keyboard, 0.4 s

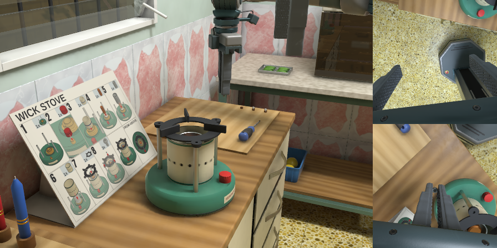R 108 368 1157, 0 100 0, 26 0 -97, 10. L 170 137 711, 0 100 0, 6 0 100, 128. Base. Camera 1455, 0 38 92, 100 0 0

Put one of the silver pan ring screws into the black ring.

R> a20 r7 s79 q32 x3 L> s1
